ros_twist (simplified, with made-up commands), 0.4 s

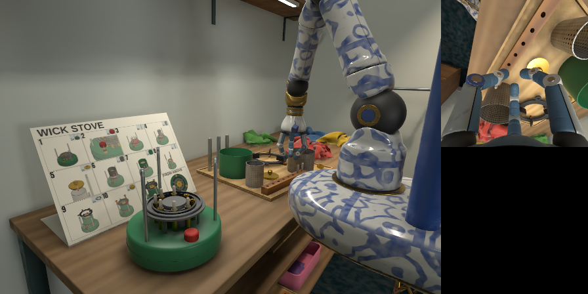R 351 -203 113, 1 1 -100, 100 -6 1, 23, tips 0 -20 147, 17 10 147, -17 10 146. Base. Camera -51 717 394, 60 -76 -25, -78 -63 1

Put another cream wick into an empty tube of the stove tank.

twist: {linear: {x: -0.034, y: -0.095, z: -0.053}, angular: {x: -0.01, y: 0.01, z: 0.07}}
gripper: {position: 0.023}
thumb: {thumb_x: 0.000, thumb_y: 0.000, thumb_z: 0.000}
index: {index_x: 0.000, index_y: 0.000, index_z: 0.000}
middle: {middle_x: 0.000, middle_y: 0.000, middle_z: 0.000}
cmd_vel: {linear: {x: 0.000, y: 0.000}, angular: {z: 0.000}}
